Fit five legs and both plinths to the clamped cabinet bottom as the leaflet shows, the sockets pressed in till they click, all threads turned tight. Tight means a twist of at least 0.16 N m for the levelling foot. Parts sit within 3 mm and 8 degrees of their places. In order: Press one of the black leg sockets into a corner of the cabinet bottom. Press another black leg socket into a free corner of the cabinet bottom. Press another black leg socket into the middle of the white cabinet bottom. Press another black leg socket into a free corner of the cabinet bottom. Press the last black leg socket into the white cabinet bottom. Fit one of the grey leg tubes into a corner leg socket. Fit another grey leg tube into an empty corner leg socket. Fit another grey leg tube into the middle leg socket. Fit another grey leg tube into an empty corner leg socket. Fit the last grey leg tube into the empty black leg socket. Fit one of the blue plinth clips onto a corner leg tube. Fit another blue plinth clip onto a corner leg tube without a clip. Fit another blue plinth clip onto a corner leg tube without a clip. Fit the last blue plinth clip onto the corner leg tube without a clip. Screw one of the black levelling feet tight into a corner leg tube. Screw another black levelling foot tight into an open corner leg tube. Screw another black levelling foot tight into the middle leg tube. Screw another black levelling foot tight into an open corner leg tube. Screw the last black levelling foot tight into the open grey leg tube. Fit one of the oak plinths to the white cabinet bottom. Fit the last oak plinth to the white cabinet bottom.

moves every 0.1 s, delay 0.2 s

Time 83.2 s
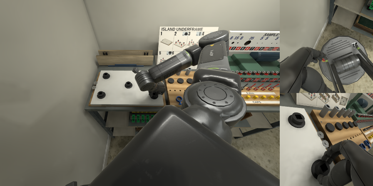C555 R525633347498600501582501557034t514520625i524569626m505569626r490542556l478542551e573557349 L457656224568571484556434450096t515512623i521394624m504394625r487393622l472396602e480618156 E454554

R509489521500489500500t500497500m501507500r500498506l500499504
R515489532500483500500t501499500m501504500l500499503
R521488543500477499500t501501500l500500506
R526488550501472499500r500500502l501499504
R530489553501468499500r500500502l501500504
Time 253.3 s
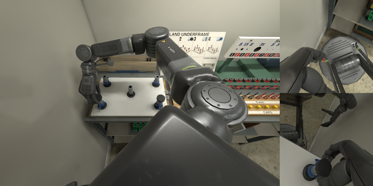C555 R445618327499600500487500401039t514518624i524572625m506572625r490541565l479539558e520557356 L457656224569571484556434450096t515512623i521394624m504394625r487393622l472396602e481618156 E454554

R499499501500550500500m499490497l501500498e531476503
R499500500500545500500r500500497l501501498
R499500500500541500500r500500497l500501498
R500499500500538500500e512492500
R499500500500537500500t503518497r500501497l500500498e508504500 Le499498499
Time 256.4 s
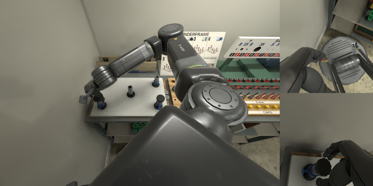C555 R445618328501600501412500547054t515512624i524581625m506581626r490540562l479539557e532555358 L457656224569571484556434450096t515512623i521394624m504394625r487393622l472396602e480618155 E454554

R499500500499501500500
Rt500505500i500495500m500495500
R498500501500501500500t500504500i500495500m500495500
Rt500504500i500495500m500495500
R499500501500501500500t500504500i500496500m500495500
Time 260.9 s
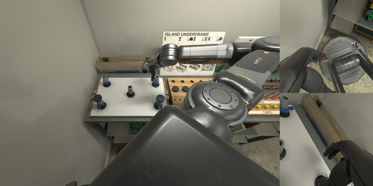C555 R518613366500600500447501585060t515509624i524584625m507584625r490540566l479539560e604549322 L457656224569571484556434450096t515512623i521394624m504394625r487393622l472396602e480618156 E454554

R570507502501491499500e516479449
R569508499500492499500e511484455
R569510496500492499500e509496457
R569512494500492499500e508512458
R568514490500492500500
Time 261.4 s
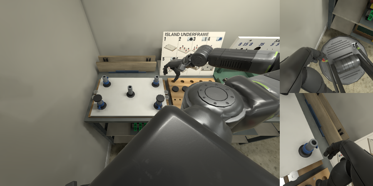C554 R552617368500600500436500577060t515509624i524584625m507584625r490540566l479539560e615541295 L456656224569571484556434450096t515512623i521394624m504394625r487393622l472396602e480618156 E454554

R565516487500492500500
R559520485500493500500
R550522486500493499500
R534523489500495499500
R519520493
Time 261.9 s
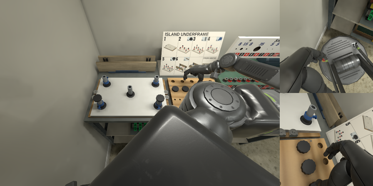C554 R585625363500600500428500569060t515509624i524584625m507584625r490540566l479539560e617551278 L456656224568571484556434450096t515512623i521394624m504394625r487393622l472396602e479618156 E454554

R507512497
hold
hold
hold
hold
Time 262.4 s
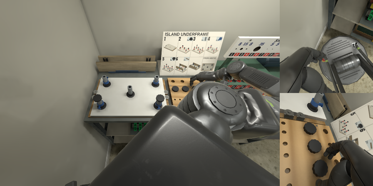C555 R595633360500600500425500566060t515509624i524584625m507584625r490540566l479539560e617558275 L456656224569571484556434450096t515512623i521394624m504394625r487393622l472396602e479618156 E454554

hold
R498498500
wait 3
R499503500t500506500i500495500m500495500
R499508501500500501500
R498511501i500495500m500495500
R498510501t500504500i500495500m500495500
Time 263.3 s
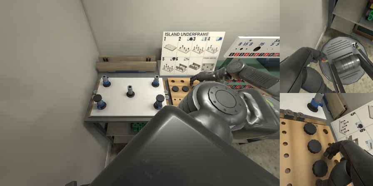C554 R595633360501600500425500566058t515510624i524583625m507583625r490540566l479539560e617558275 L456656224568571484556434450096t515512623i521394624m504394625r487393622l472396602e479618156 E454554

R498506500t500504500i500495500m500495500
Rt500504500i500495500m500495500
Rt500504500i500495500m500495500
R499499500500499500500t500504500i500495500m500495500
Rt500501500i500499500m500499500
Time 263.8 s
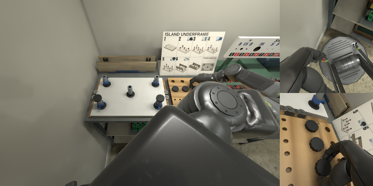C555 R595637360499600500425499566042t515517624i524575625m507575625r490540566l479539560e616561275 L456656224568571484556434450096t515512623i521394624m504394625r487393622l472396602e479618156 E454554

R499497500t501508499i499498499m500498499r500500499l500500499
R499491500t502515497i499495499m499495498r500500497l501500497
R498483500t502519496i499492498m499492497
R498475500500499499500r500500497
R497473499i499489498m500490497r500500497l501500497
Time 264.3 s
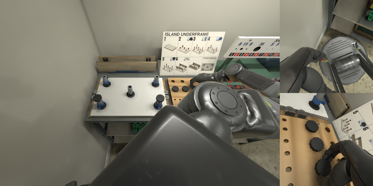C555 R595636360499600500424499565039t515519624i523573625m506573625r490540565l479539559e616560275 L456656224568571484556434450096t515512623i521394624m504394625r487393622l472396602e479618156 E454554

R493477499500494500500t501517497
R487483498500488500500m500491498r500500497
R476487498500478500500r500500497l500500498
R467488497500469500500
R457488496500459500500
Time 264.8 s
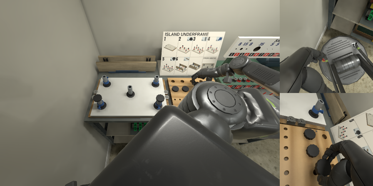C554 R593626360500600500419500559038t515519624i524572625m506572625r490540560l479539555e617556275 L456656224568571484556434450096t515512623i521394624m504394625r487393622l472396602e479618156 E454554

R453488494499454500500t501519496i499491498r500501498l500501498
R449489494499452500500
R449490494500451500500
R449491494500451500500r499502499l500501499
R449491494500451500500
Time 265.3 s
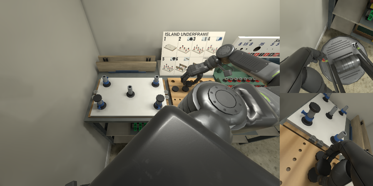C555 R574621357500600500400500497038t515519624i524572625m506572625r491540557l479540552e616556290 L456656224568571484556434450096t515512623i521394624m504394625r487393622l472396602e479618156 E454554

R449491494499451500500
R450492494499451500500
R449492494499451500500
R450492494500452500500
R450492493500452500500
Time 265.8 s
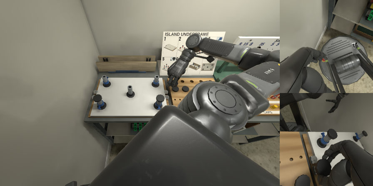C555 R550617354500600500435500424038t515519624i524572625m506572625r490542556l478541551e607553316 L456656224568571484556434450096t515512623i521394624m504394625r487393622l472396602e479618156 E454554

R450493493500451500500
R449493494500452500500
R449493494500452500500e441492543
R449493494500451500500e437491538
R450493494500452500500e436489531
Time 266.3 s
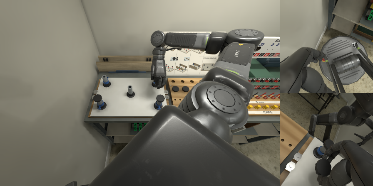C555 R526614351500600500511500401038t515519624i524572625m506572625r490542556l478541551e585550342 L457656224568571484556434450096t515512623i521394624m504394625r487393622l472396602e480618155 E454554

R450494493500451500500e434490525
R450493493500452500500
R453494494500455500500
R459495495500461500500e446487506 Le500500499
R469496496500470500500e460484502
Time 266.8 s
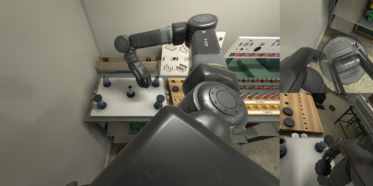C555 R503611347500600500581500441038t515519624i524572625m506572625r490542556l478541551e553546356 L457656224568571484556434450096t515512623i521394624m504394625r487393622l472396602e480618155 E454554

R478497498501478500500e472485500
R488498499500488500500e484491499
R495499500
hold
hold
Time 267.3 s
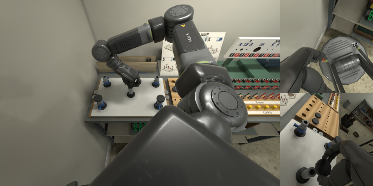C555 R489609346500600500599500485038t515519624i524572625m506572625r490542556l478541551e534540358 L457657224569571484556434450096t515512623i521394624m504394625r487393622l472396602e481618155 E454554

hold
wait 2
R499501500
hold
hold
R499499500
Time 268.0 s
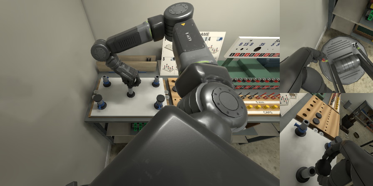C555 R489609346500600500599500485038t515519624i524572625m506572625r490542556l478541551e534540357 L457656224569571484556434450096t515512623i521394624m504394625r487393622l472396602e480618155 E454554

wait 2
R496502505
R493506510
R493509509
R496510504
R499511500
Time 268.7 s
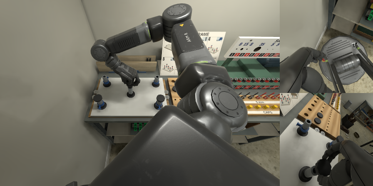C555 R488611348500600500599500485038t515519624i524572625m506572625r490542556l478541551e533540357 L457656224568571484556434450096t515512623i521394624m504394625r487393622l472396602e480618155 E454554

R500512500500501500500
R499508500500509500500
R499503500500521500500
R499500500500539500500e509502501
R499501500499554500500 Le501499500
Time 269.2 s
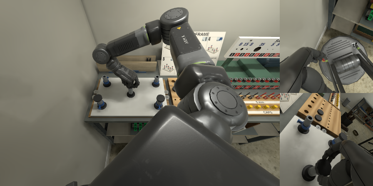C555 R487615349500600500597500478038t514519624i524572625m506572625r490542556l478541551e532543358 L457656224569571484556434450096t515512623i521394624m504394625r487393622l472396602e480618155 E454554

R499501500499563500500
R499500500500565500500
R499501500500565500500
R499500500500565501500
R499501500500565501500e556504488
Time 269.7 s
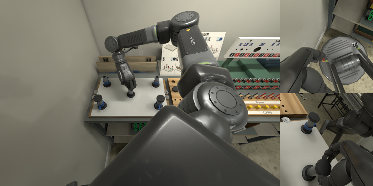C555 R487616348500600500541500409038t514519624i524572625m506572625r490542556l478541551e542545358 L457657224569571484556434450096t515512623i521394624m504394625r487393622l472396602e481618155 E454554

R499501500500564500500
R499500500500565500500
R499501500500564501500
R499500500500558501500
R499500500500551501500
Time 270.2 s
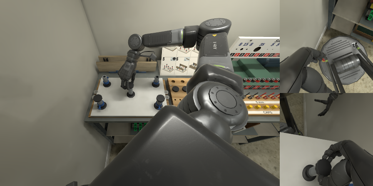C555 R487616349500600500438500421037t513519624i524572625m506572625r490542556l478541551e567548352 L457656224569571484556434450096t515512623i521394624m504394625r487393622l472396602e480618155 E454554

R498500500500546500500
R498501500500542500500
R499501500500540500500
R499501499500539500500
R499501499500538500500
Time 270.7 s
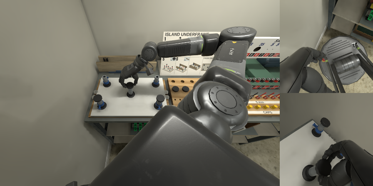C555 R486616349499600500400499491037t513519624i524572625m506572625r490542556l478541551e584550343 L457656224569571484556434450096t515512623i521394624m504394625r487393622l472396602e480618156 E454554

R499501500500539499500
R499501500500539499500
R499501500500542499500t504518496m500491497r500501500l500501500e482497515
R499501500501547500500
R499500500501551499500
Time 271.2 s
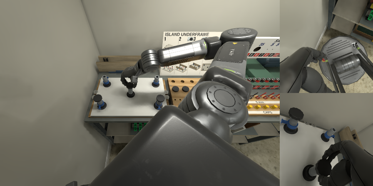C555 R486616349500600500415499553037t513519624i524572625m506572625r490542556l478541551e585551342 L457656224568571484556434450096t515512623i521394624m504394625r487393622l472396602e480618156 E454554

R499501500500557499500e440496531
R499501500500561499500
R499501500500565499500
R499500499500565498500e432506517
R499501499499565498500e438498510
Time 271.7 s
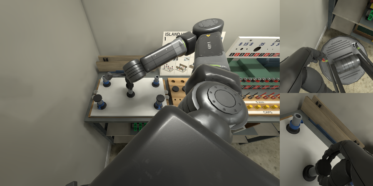C555 R487616349499600501490499599037t514519624i524572625m506572625r490543556l478542551e563549353 L457656224568571484556434450096t515512623i521394624m504394625r487393622l472396602e480618156 E454554

R499501499500561498500e446485505
R499500499500541498500e466482502
R499500499500519498500
hold
hold
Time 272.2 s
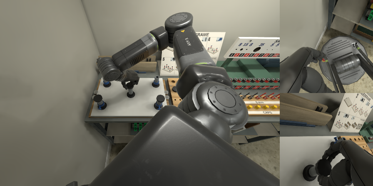C555 R487617349500600501571499570037t514519624i524572625m506572625r490543556l478542551e537546358 L457657224569571484556434450096t515512623i521394624m504394625r487393622l472396602e481618155 E454554

hold
R499500500t502509499i499495499m500496499
R499500500499499499500t499500500i500499500m500499500
R499500500499498499500t500499500i500501500m500501500
R499500500499496500500t500499500i500502500m500502500
R499500500500489500500t500498500i500502500m500502500
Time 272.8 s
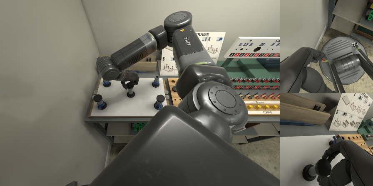C555 R487616349501600500572499569040t514518624i524573625m506573625r490543556l478542551e536546358 L457656224569571484556434450096t515512623i521394624m504394625r487393622l472396602e481618155 E454554

R500500500500479500500t500497500i500503500m500503500
R499499500500462500500t500494500i500507500m500507500r500499502l501498502e524493499
R499499501499448501500t501496500r500498506l500499502
R499499500499439501500r500499505l501498506
R499499500500437501500r500499503l500500504e566501484
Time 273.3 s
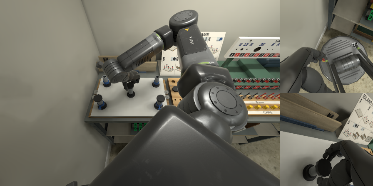C555 R487617349500600500542500591050t514513624i524579625m506579625r490542557l478541552e541545358 L457656224569571484556434450096t515512623i521394624m504394625r487393622l472396602e481618155 E454554

R499499500500437500500r500500502l500499502
R498499500500439500500r500500502l500500502
R499499500500445501500r500500502
R498499500500450501500r500500502
R498499500500454501500r500500502l500500502
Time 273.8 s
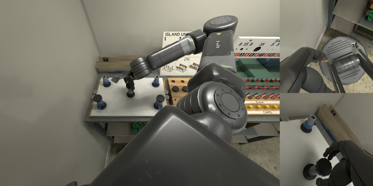C555 R487616349501600499444501583054t515512624i524581625m506581625r490541563l478540557e570545350 L457656224568571484556434450096t515512623i521394624m504394625r487393622l472396602e480618155 E454554

R498499501500457501500
R498499501500461501500l501500501
R499499501500462500500r500499501l501499501
R498499500500461500500
R498499500500461501500
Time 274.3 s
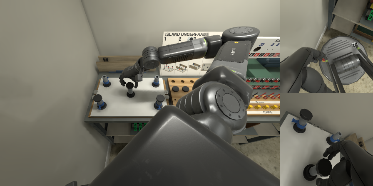C555 R486616348501600500403501524054t515512624i524581625m506581625r490541565l479540559e585549341 L457656224569571484556434450096t515512623i521394624m504394625r487393622l472396602e480618156 E454554

R498500500500461501500
R499500500500458500500
R499500499500453500500e474499517 Le502500500
R499499499500448500500
R498499499500443500500
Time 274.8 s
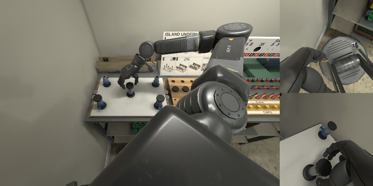C555 R487617349501600500409501459054t515512624i524581625m506581625r490540566l479539560e580548345 L457656224568571484556434450096t515512623i521394624m504394625r487393622l472396602e480618156 E454554

R498499499500438500500
R499500499500436500500e446498520
R499500499500436499500
R500499500500436499500e447495512
R500500500501435499500e450490508
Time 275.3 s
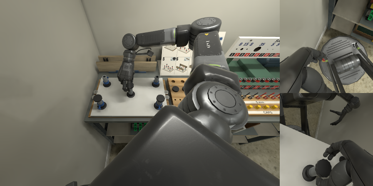C555 R487616348500600500483500401054t515512624i524581625m506581625r490540566l479539560e560548354 L457656224568571484556434450096t515512623i521394624m504394625r487393622l472396602e481618155 E454554

R500499501501436500500
R500500501501436500500e463490502
R499500501501437499500
R499499501501442499500
R499499500501462499500
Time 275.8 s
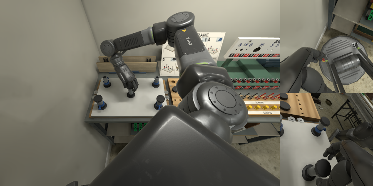C555 R487617348499600500578501438054t515512624i524581625m506581625r490540566l479539560e538546358 L457657224569571484556434450096t515512623i521394624m504394625r487393622l472396602e481618156 E454554

hold
R500500501500497500500
R499500501
hold
Rt500501500i500499500
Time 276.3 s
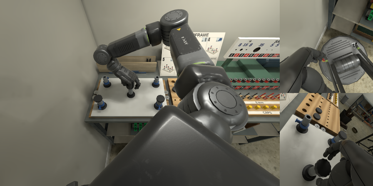C554 R487617349500600500597500478054t515512624i524581625m506581625r490540566l479539560e532544358 L457657224569571484556434450096t515512623i521394624m504394625r487393622l472396602e481618156 E454554

Rt500505500i500495500m500495500
R499499500500501500500
Rt500505500i500495500m500495500
R499499500500501500500t500504500i500495500m500495500
R499500500500502500500t500504500i500495500m500495500
R499500500500503500500t500504500i500495500m500495500
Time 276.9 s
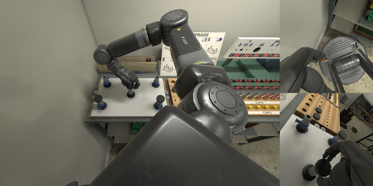C554 R487617349500600500597500477045t515516624i524576625m506577625r490540566l479539560e532544358 L457657224569571484556434450096t515512623i521394624m504394625r487393622l472396602e481618156 E454554

R500500500500510500500t500499500i500501500m500498500
R499500500500520500500t501507499i499498499m500498499r500500499l500501499e504499500 Le500501500
R499500500500535500500t501514498i499494499m500495498r500500497l500500497
R499500500500549500500t502520496i499491498m500493497l501500497
R499500500500559500500t502518497m500492498r500500497l501500497e528507500
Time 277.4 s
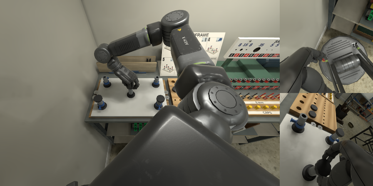C554 R487617349499600500593501464041t514517624i524574625m506573625r490540566l479539560e533545358 L457657224569571484556434450096t515512623i521394624m504394625r487393622l472396602e481618156 E454554

R499500500500563500500t503518496i499490498m499491498r500500497l501501497
R499499500500563500500e541503496
R499499500499562500500r500500497l500500498
R499500500500563500500r500500497l500500498
R499500500500563501500e556502484
